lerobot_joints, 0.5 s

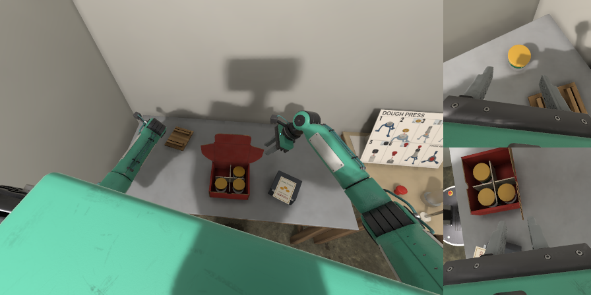R joints 43 16 -51 71 67 -80 -66, 626 -34 230, -10 47 -88, 98 20 -1, 34. L joints 13 25 -6 73 -13 -67 70, 604 567 139, 30 59 -75, 89 -46 -1, 76. Torso joints 917. Base. Camera 125 22 916, 54 16 -83, 29 -96 0
{"right_j1.pos": 42.6, "right_j2.pos": 16.4, "right_j3.pos": -50.6, "right_j4.pos": 71.3, "right_j5.pos": 66.9, "right_j6.pos": -79.6, "right_j7.pos": -65.8, "right_grip.pos": 31, "left_j1.pos": 13.0, "left_j2.pos": 25.5, "left_j3.pos": -6.0, "left_j4.pos": 72.7, "left_j5.pos": -13.0, "left_j6.pos": -66.9, "left_j7.pos": 70.0, "left_grip.pos": 69, "t1.pos": 917.2, "forward.pos": 0.0, "left.pos": 0.0, "turn_left.pos": 0.0}

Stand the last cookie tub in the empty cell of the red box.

{"right_j1.pos": 42.6, "right_j2.pos": 16.5, "right_j3.pos": -50.6, "right_j4.pos": 71.5, "right_j5.pos": 66.9, "right_j6.pos": -79.6, "right_j7.pos": -65.8, "right_grip.pos": 31, "left_j1.pos": 17.9, "left_j2.pos": 25.5, "left_j3.pos": -6.0, "left_j4.pos": 62.2, "left_j5.pos": -12.9, "left_j6.pos": -60.9, "left_j7.pos": 69.8, "left_grip.pos": 69, "t1.pos": 917.2, "forward.pos": 0.0, "left.pos": 0.0, "turn_left.pos": 0.0}
